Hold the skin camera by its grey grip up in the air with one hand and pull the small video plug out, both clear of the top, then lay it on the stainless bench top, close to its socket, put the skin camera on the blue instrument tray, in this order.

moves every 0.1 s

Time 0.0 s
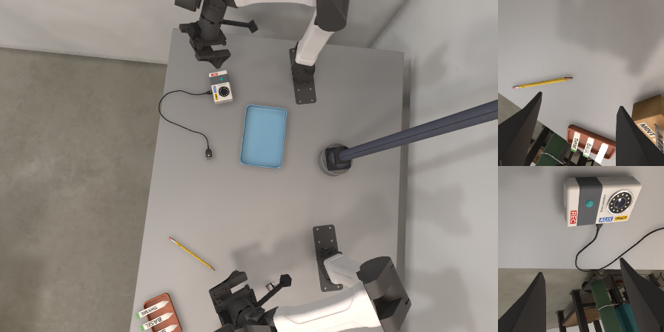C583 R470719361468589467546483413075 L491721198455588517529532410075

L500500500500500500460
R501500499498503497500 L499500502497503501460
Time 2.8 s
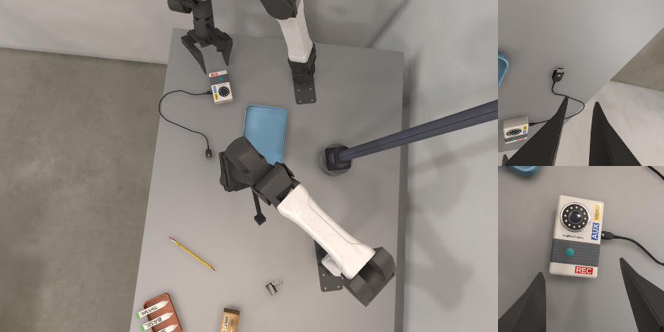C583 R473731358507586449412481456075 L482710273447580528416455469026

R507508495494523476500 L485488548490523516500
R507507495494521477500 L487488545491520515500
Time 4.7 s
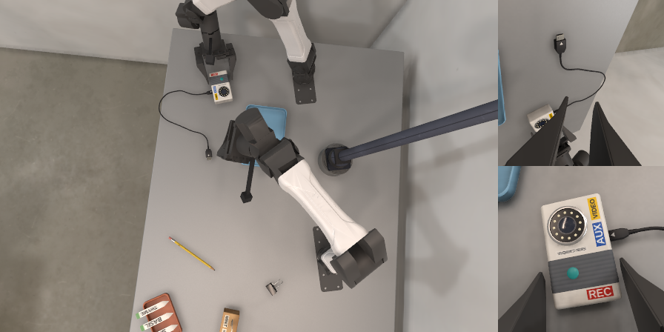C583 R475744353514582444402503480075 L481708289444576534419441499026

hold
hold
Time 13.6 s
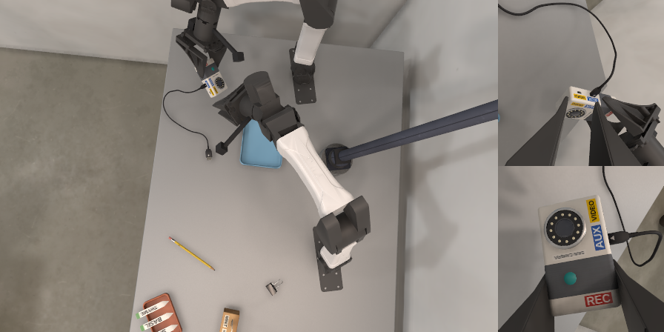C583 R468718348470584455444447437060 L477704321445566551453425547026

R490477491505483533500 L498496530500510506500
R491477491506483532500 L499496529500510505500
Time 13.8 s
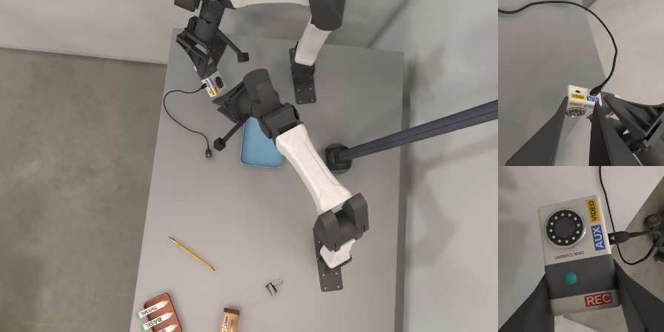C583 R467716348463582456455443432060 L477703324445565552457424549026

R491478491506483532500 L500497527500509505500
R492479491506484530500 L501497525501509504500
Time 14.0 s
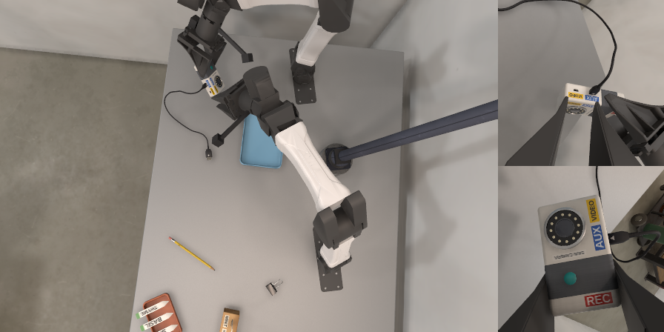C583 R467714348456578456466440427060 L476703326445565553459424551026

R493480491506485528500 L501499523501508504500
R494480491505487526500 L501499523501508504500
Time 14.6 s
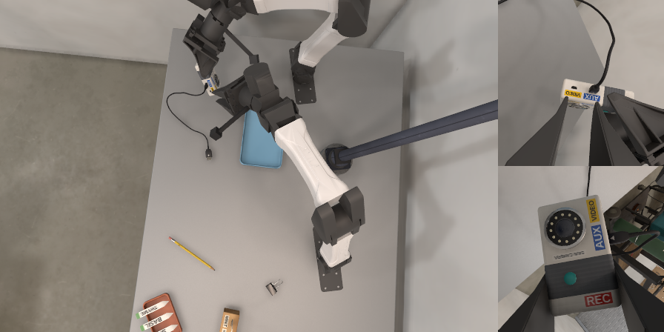C583 R466711347443570456490441420060 L476703329445564554465424554026

R497489492
hold
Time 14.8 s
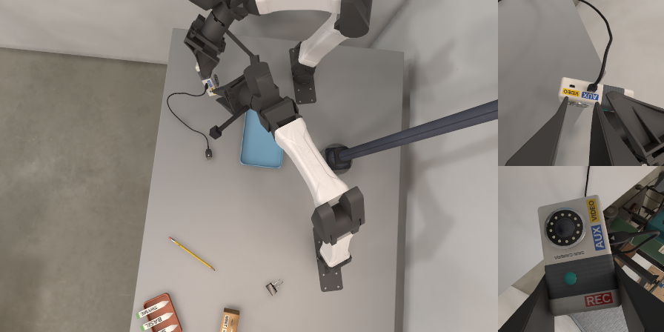C583 R466710346442569456493442419060 L476702330446564555466423554026

hold
L496501517503504501500
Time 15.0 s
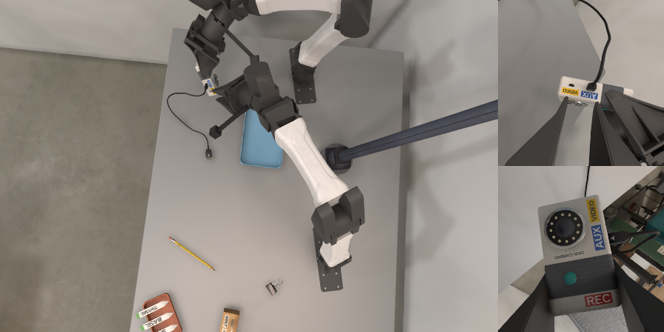C583 R466710346442569456493442419060 L476702330446563555466423555026

L491502520504504500500
L488503524505504500500
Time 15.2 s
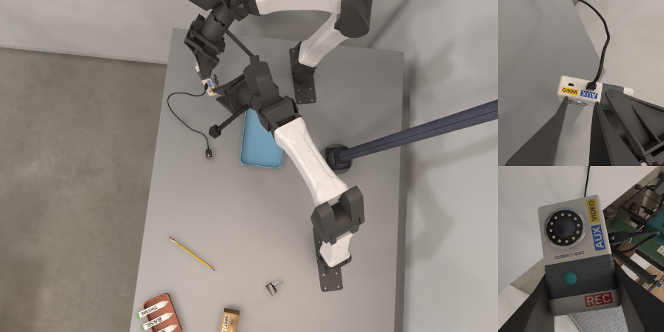C583 R466710346442569456493442419060 L476702331446563556466423555026

L485504526506505500500
L483507525
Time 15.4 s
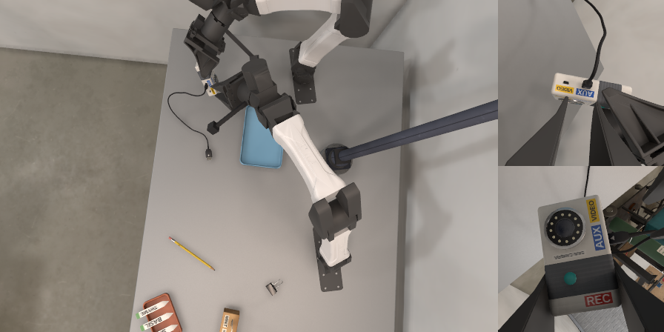C583 R466710346442569456493442419060 L475703333447563557466423554026

L480509522
L479510519
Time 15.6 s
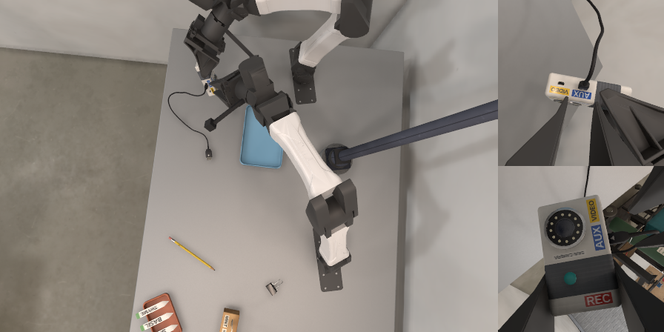C583 R466710346442569456493442419060 L473704336448562559467422553026

L481510517503502501500
L484509515
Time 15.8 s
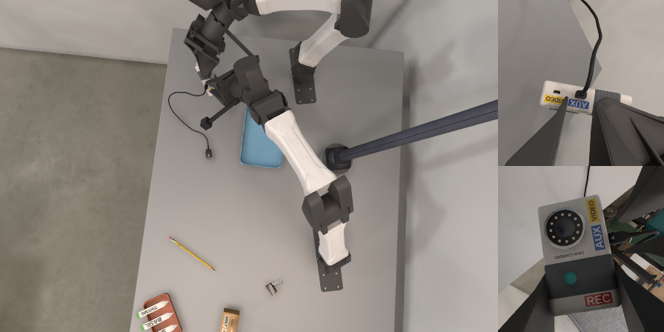C583 R466710346442569456493442419060 L470705337448562559467422553026

L487507513
hold
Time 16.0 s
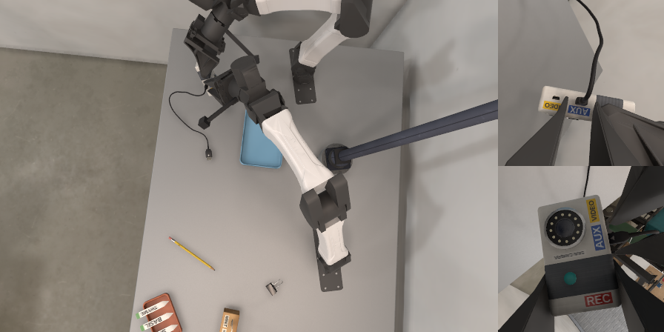C583 R466710346442569456493442419060 L469707338448562559467422553026

hold
hold
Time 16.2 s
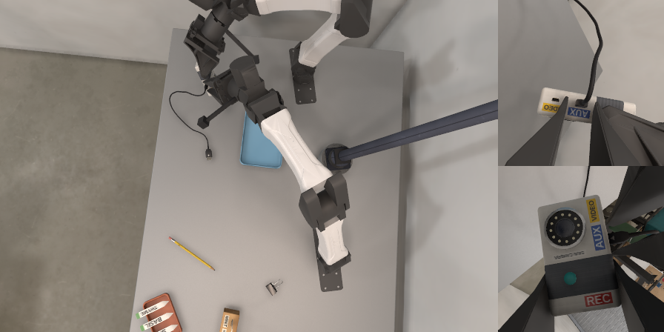C583 R466710346442568456494442419060 L469707338448562559467422553026

hold
L494493504504502502500
L494486499
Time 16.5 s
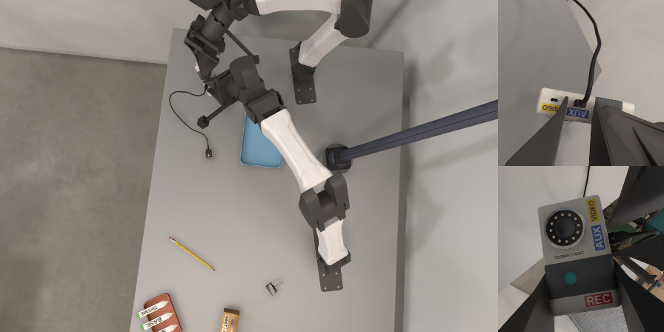C583 R466710346442568456494442419060 L469707338448562559467422553026

L495485498
L495486497504501502500
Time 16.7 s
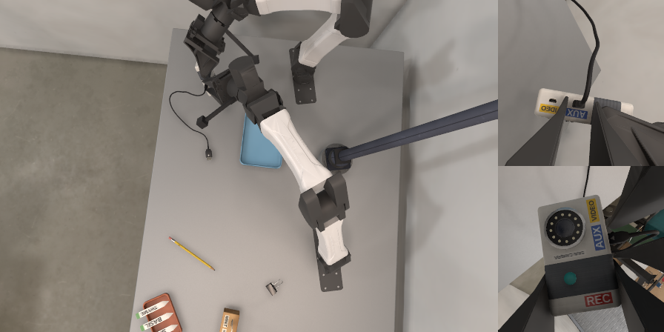C583 R466710346442568456494442419060 L468706338448561560467421552026

hold
hold
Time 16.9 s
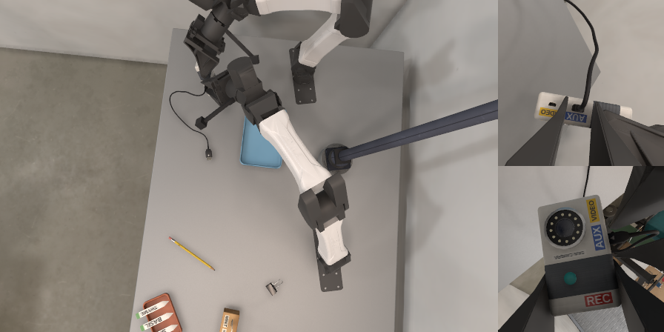C583 R466710346442568456494442419060 L467706337448561559467421552026

L500487500504502502474
hold
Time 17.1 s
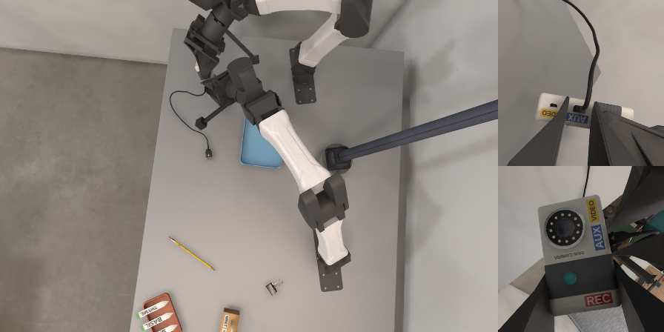C583 R466710346442568456494442419060 L467707337448561559467421552013

hold
hold
R499491494 L499484500
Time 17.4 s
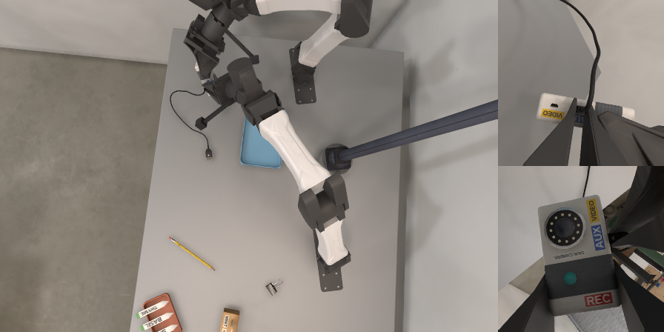C583 R465711347441569458493444418060 L467707337447561559467421552010

R499495498501498504500 L495480496504500503500
R499500504503500503500 L491476492504497504500
R499504511506502501500 L486471487504494506500
R499509517509504500500 L482467482504492507500
R500513522511506498500 L478462478504490508500
R501517526514507497500 L474458474504487510500
R502520530516508496500 L471455470504485511500
R502522534518509495500 L469451467504484512500
R503524538519510494500 L466448463504482513500
R504526541521511493500 L464446461504481513500
R504528544522511492500 L462443458504480514500
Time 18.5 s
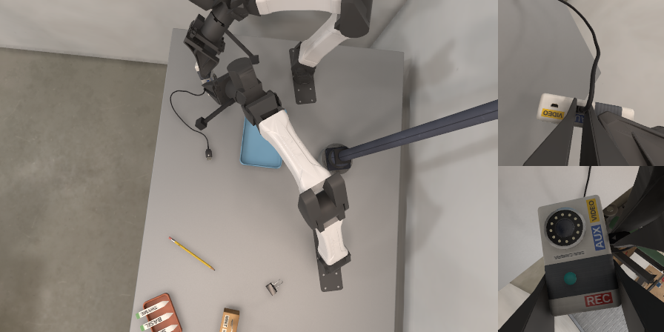C583 R465711348441570459492444417060 L466706336446561558467421552010

R505529546522512492500 L461442456504479514500
R506525538518509492500 L465444461
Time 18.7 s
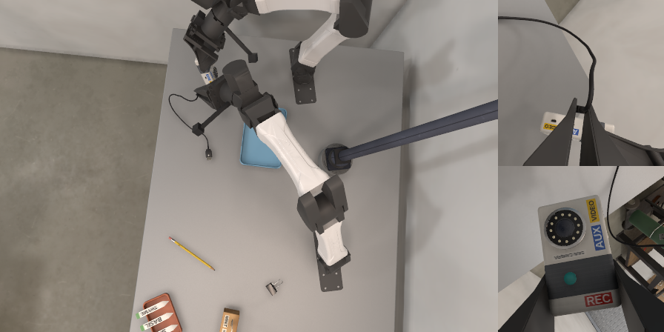C583 R465715356441576473484456412060 L460703329437558551466420549010

R506517521510505494500 L480452476505488510500
hold
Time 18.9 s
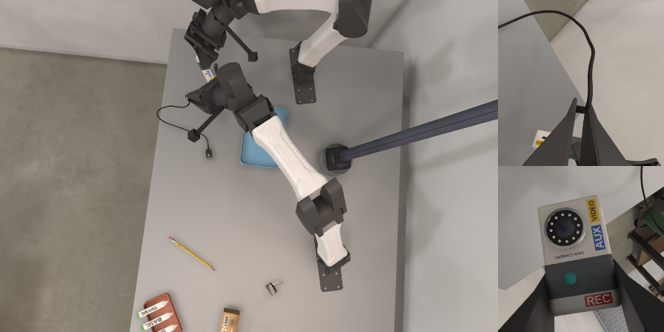C583 R466716358441578477482460410060 L457700327433556548466419548010

L498467494
hold
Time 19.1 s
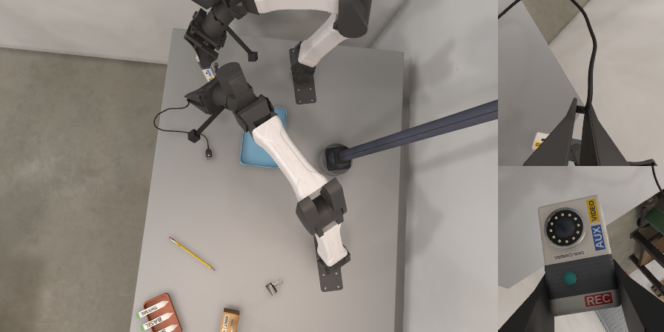C583 R466716359441578479481461410060 L457700326432556548466419548010

L499469496
hold
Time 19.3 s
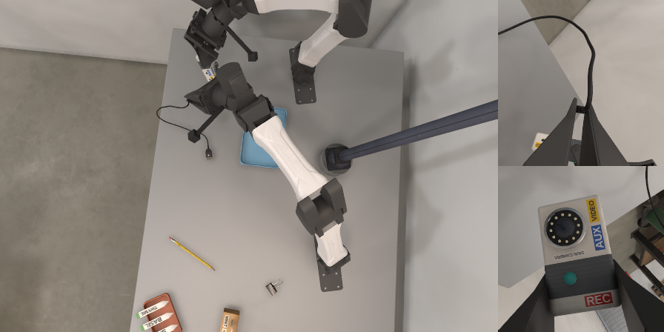C583 R466716359441578479481461410060 L457699326432556547466419548010

hold
hold
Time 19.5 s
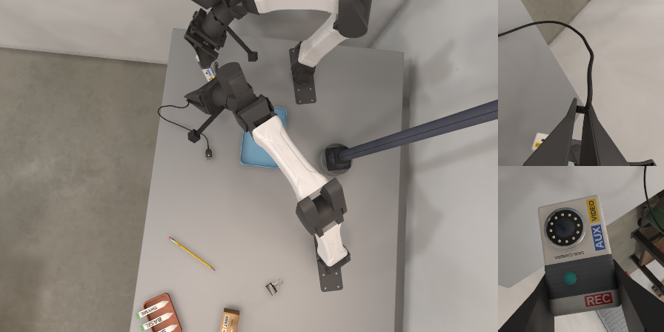C583 R466717359441578479481461410060 L457699326432556547466419548010

hold
hold
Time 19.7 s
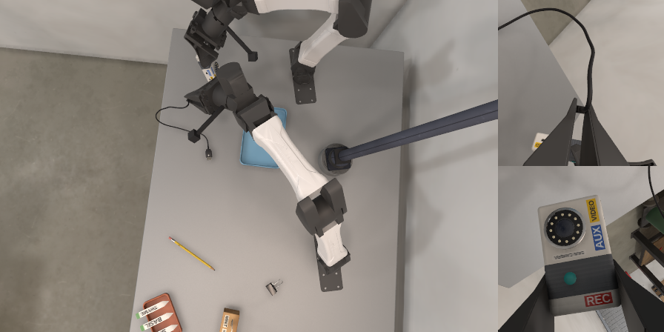C583 R466717359441578479481461410060 L457699326432556547466419548010

hold
R508502493493503496500 L506488497506500496500
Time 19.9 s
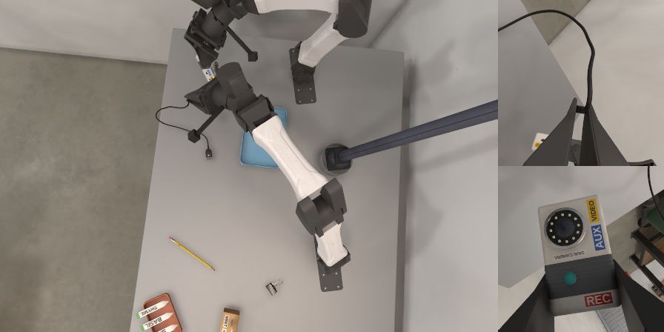C583 R466717359442578479481461410060 L457699326432556547466419548010

R513497484486506494500 L513505498508502488500
R519497478480510491500 L519515497510503480500
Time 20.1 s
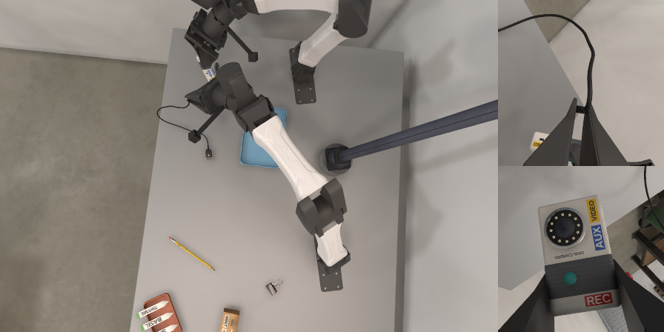C583 R466717358443579478478459411060 L457700326433556549464418545010

R526498473476512488500 L524524497510505474500
R532501469475513486500 L525540493508504469500
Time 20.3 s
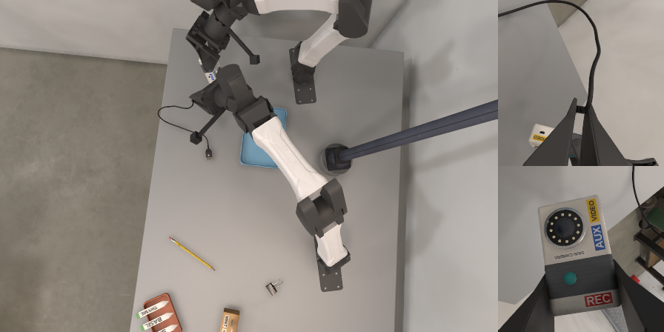C583 R469717355446580473472453416060 L460705327441561553457421543010

R536501467475514484500 L525552491506503467500
R536501467475515483500 L527552490506501466500
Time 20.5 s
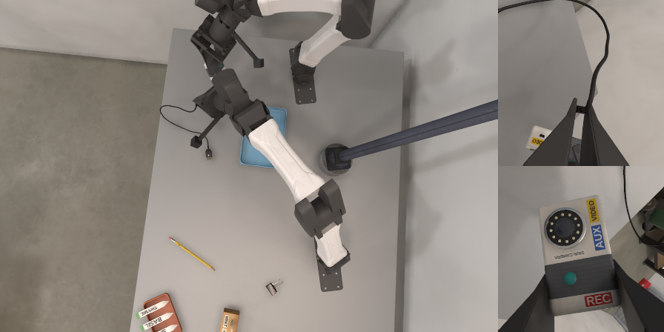C583 R474718351450581469464448423060 L461710326449566556448425541010

R535500468476516482500 L529547492506501465500
R534500469476516480500 L528534495508500465500
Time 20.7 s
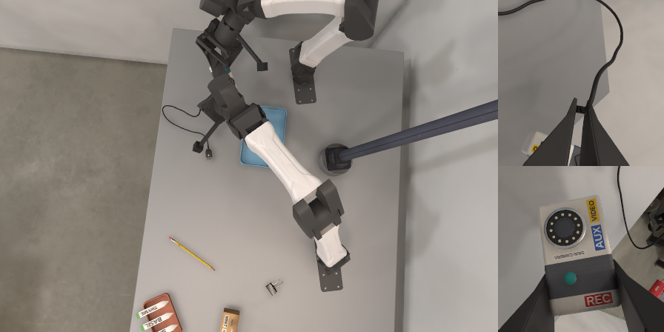C583 R478719348454581465454444431060 L464716325459570558438432539010

R534500469477517480500 L525524499510500465500
R534500469478517479500 L523522499511499464500
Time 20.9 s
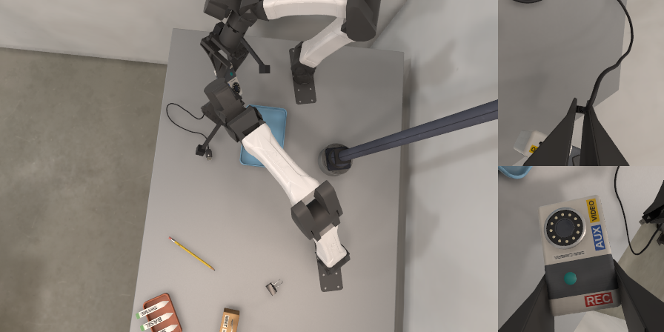C583 R482720345458582462444443439060 L467718324468573561429439536010

R534500468478517478500 L522523500510498464500
R534500468479517477500 L525532497508498463500
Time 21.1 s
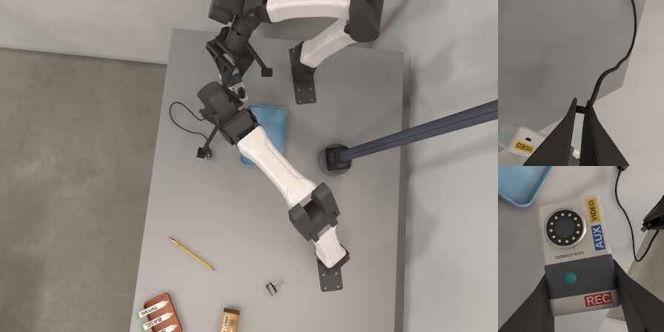C583 R486721342463583458435445448060 L468719324477572565421447531010

R533501469480517477500 L529544493505498462500
R534501470481518476500 L529546495505499462500
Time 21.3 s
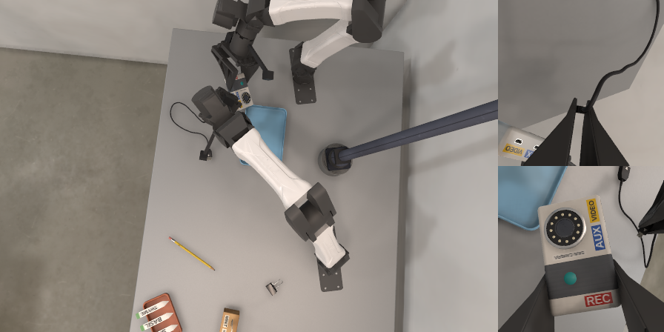C583 R490722339468583455426448456060 L471723324487572568414457529010

R533500470482518475500 L525542497507498464500
R533500471483519475500 L523542497507498464500
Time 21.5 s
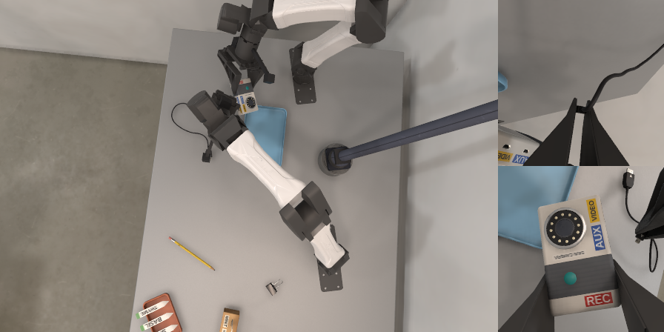C583 R494723336473584453418454465060 L473726324496571571409468526010

R532500471483519474500 L521542496506498466500
R532501473485520473500 L518544496505498469500
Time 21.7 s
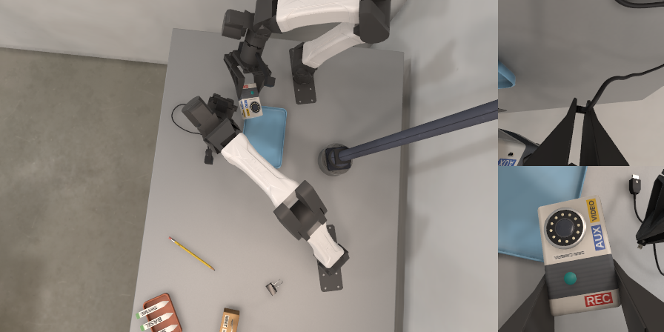C583 R498724333477584450412461474060 L474730323504568573405479524010

R532502473485520473500 L516546496504498473500
R532502474487519472500 L515548496502498478500
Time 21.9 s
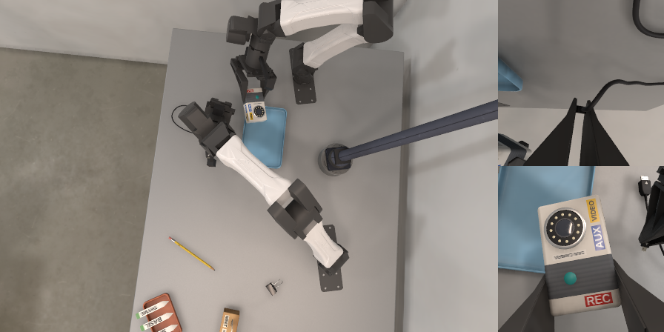C583 R502725330483584448406470483060 L476735322511567574403490523010

R532503474488519473500 L513547496501499484500
R531502475489517474500 L511542497501499489500
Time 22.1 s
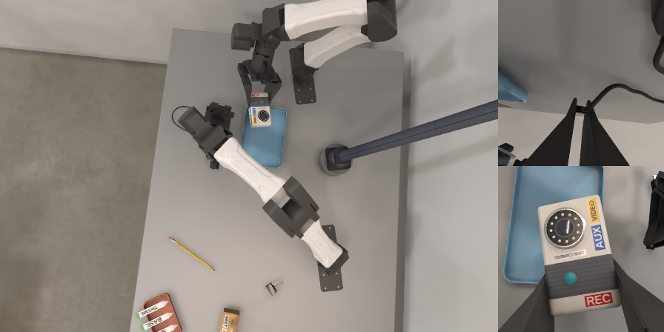C583 R506726327488583446403480490060 L478741321515566574403497522010

R529502476491516476500 L508535498501500492500
R526501479492514478500 L505526499
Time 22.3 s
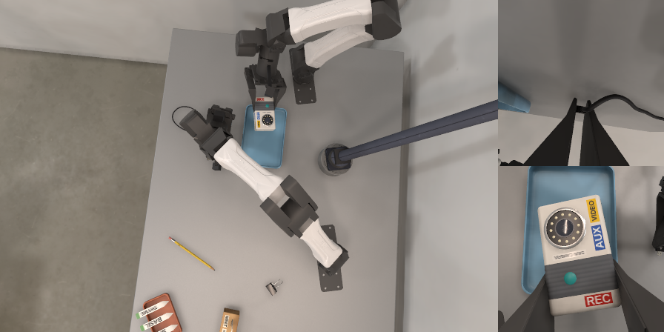C583 R510727324493583445401489496060 L479744321516565574403499522010

R523500481493512481500 L502520500
R520499485494510484500
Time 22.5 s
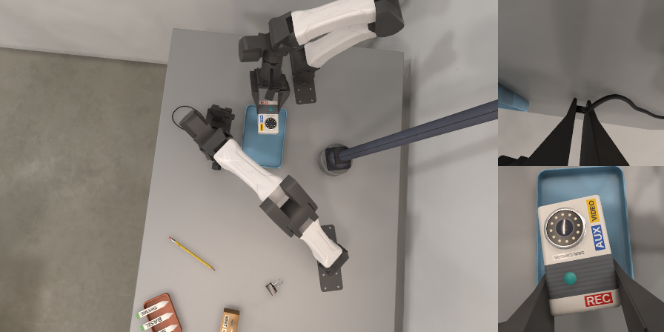C583 R513728322496583444400496501060 L479744322516564575403498523010

R517499488495507487500
R513498491
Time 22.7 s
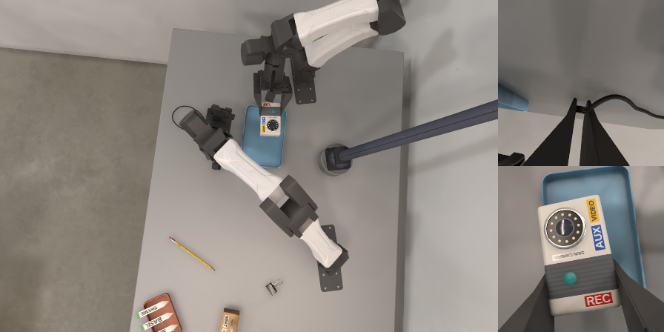C583 R515728320498583444400500503060 L479744322516564575403498523010

hold
hold
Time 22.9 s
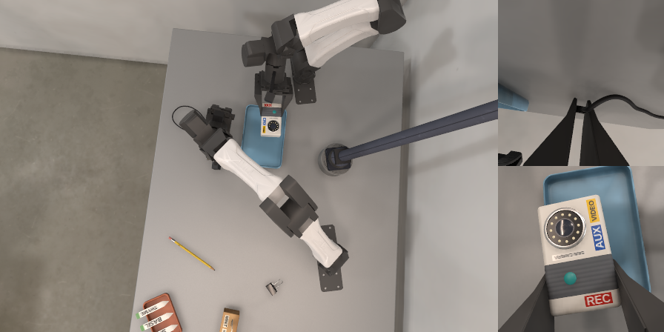C583 R515728320499583444400502505060 L479744322516564575403498523010

hold
L503520497498499496525
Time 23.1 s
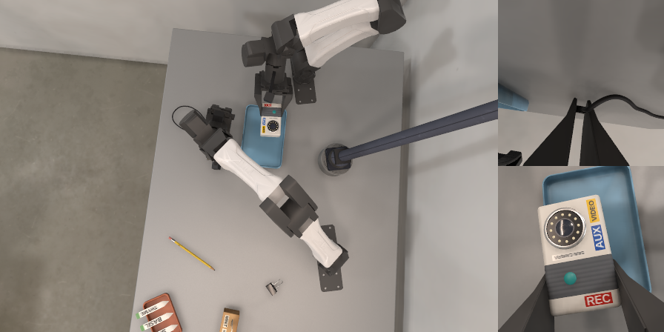C583 R515728320499583444400503506060 L479743322516564575403498523012

hold
hold
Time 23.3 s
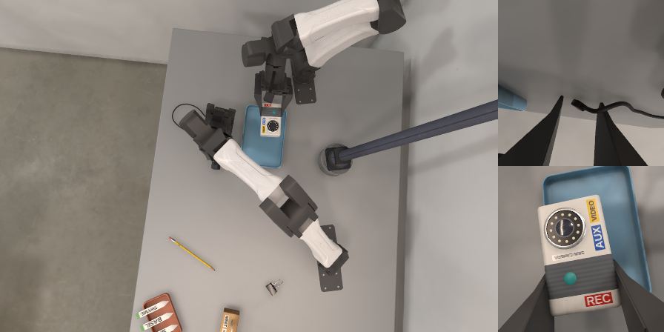C583 R515728320499583444400503506060 L478743322516564575403497523035

hold
R502496494495499500500 L503509498499500497500
